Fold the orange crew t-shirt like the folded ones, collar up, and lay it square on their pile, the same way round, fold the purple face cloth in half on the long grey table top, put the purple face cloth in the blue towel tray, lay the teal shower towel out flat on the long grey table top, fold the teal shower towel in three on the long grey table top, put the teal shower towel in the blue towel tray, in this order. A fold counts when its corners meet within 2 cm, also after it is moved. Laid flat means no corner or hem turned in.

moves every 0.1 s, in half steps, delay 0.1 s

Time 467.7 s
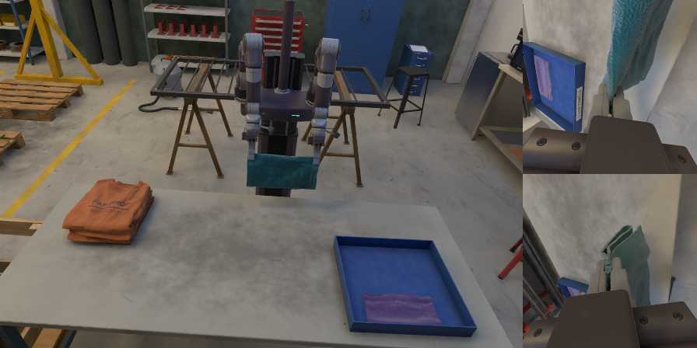C536 R500722584500585447504553584009e498607636 L575722580497585447503553584008e579607631

hold
hold
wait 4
B502503500
B506508500
B511513500
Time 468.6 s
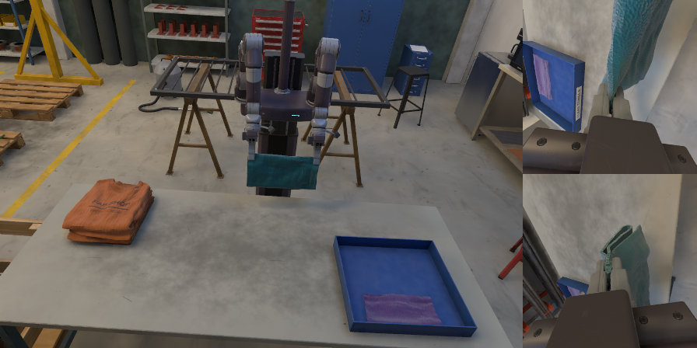C536 R501722583500584446504554584009e498607635 L576721579498585447503553585008e580607631

R504500499502500500500 B516519500
B521525500
B525531500
B528536500
B532540500
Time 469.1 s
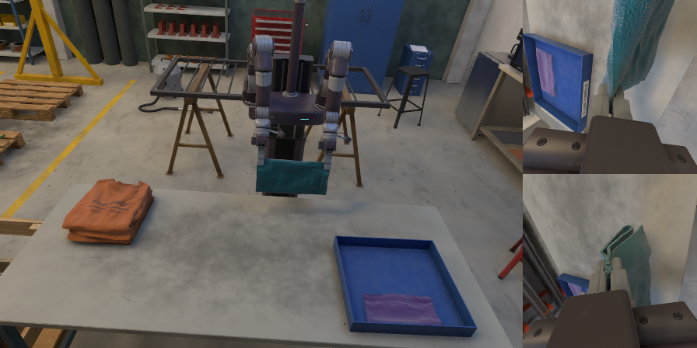C536 R513722572500585447504553585009e509607625 L588722568498585447503553585008e591607621

B535543500
B538547500
R502498500 B540550500
B543553500
B544554500
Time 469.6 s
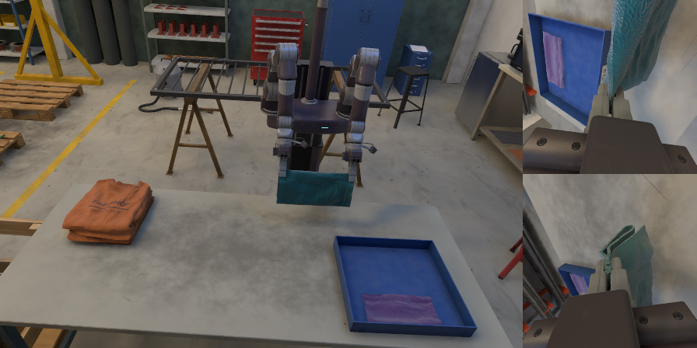C536 R538722551500585447504553585009e533607605 L613722547498585447503553585008e614607601

B545555500
B545556500
B545556499
L500498504 B544555499
B543553500
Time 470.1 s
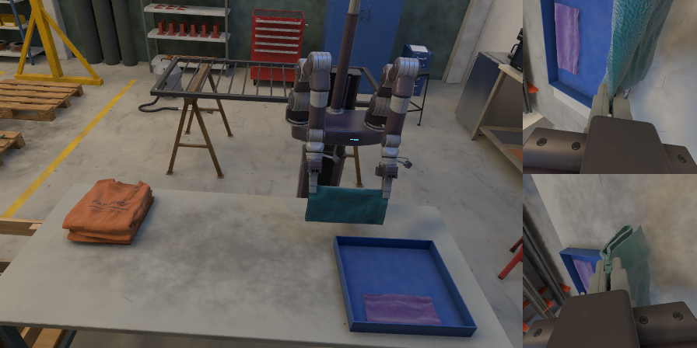C536 R567722525500585447504553585009e562606580 L642722521497585447503553585008e643607575

B541551500
B540549500
B537546500
B534542500
B530537500
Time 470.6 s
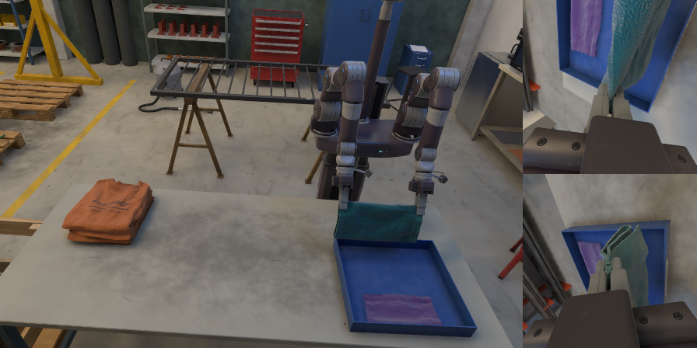C536 R594722502499585447504553585009e589606557 L668722498497585447503553585008e670607552

B526533500
B522528500
B518522500
B514516500
B509511500
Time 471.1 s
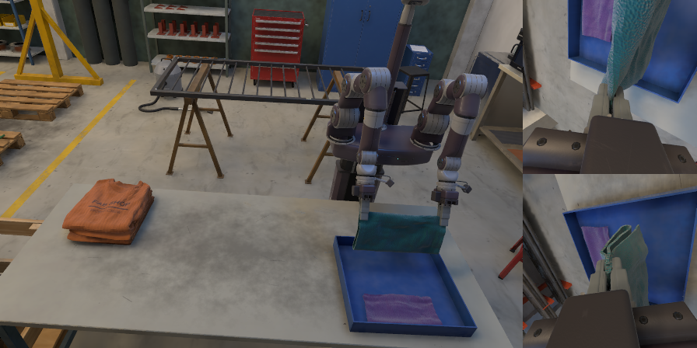C536 R609722489499585447504553585009e605606542 L683722485497585447503553585008e686606538

hold
hold
hold
hold
hold
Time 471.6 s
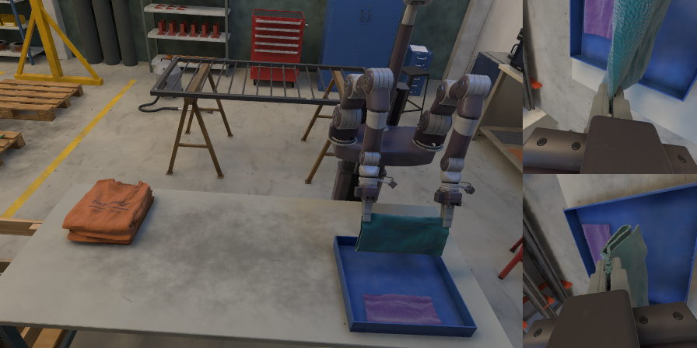C536 R610722488500585447504553585009e608606540 L685721484498585447503553585008e689606535

hold
hold
hold
hold
hold
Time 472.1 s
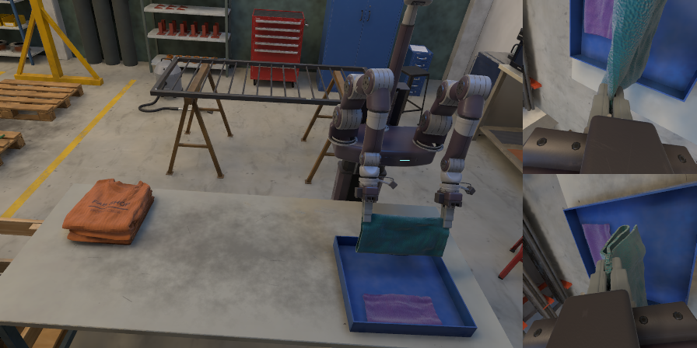C536 R610722488500585447504553585009e608606540 L685722484497585447503553585008e689607535

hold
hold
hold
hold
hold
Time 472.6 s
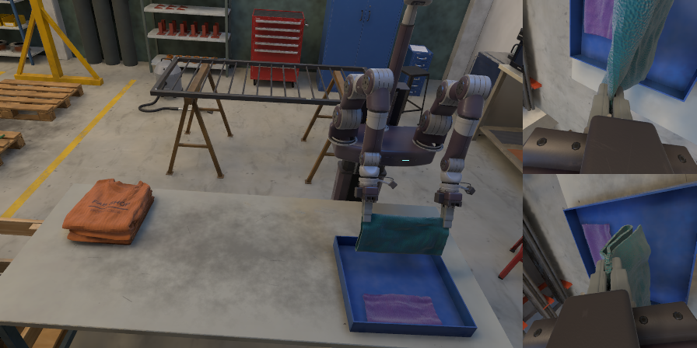C536 R610722488500585447504553585009e608606540 L685722484497585447503553585008e689607535

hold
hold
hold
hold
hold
